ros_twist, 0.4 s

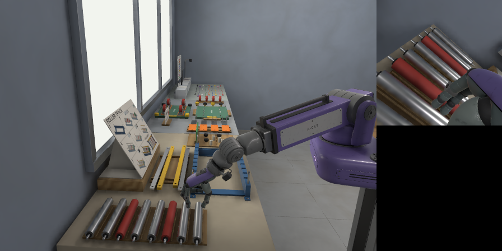R 541 319 87, 1 -1 -100, 98 21 0, 36, tips 15 22 122, 23 73 123, 6 73 123, -9 31 78, -18 32 70. Base. Camera 326 1148 633, 27 -92 -29, -96 -29 1

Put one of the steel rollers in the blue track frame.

twist: {linear: {x: -0.004, y: 0.010, z: -0.034}, angular: {x: 0.00, y: 0.00, z: 0.00}}
gripper: {position: 0.036}
thumb: {thumb_x: 0.000, thumb_y: 0.000, thumb_z: 0.000}
index: {index_x: 0.000, index_y: 0.000, index_z: 0.000}
middle: {middle_x: 0.000, middle_y: 0.000, middle_z: 0.000}
ring: {ring_x: 0.000, ring_y: 0.000, ring_z: 0.000}
little: {little_x: 0.000, little_y: 0.000, little_z: 0.000}
cmd_vel: {linear: {x: 0.000, y: 0.000}, angular: {z: 0.000}}
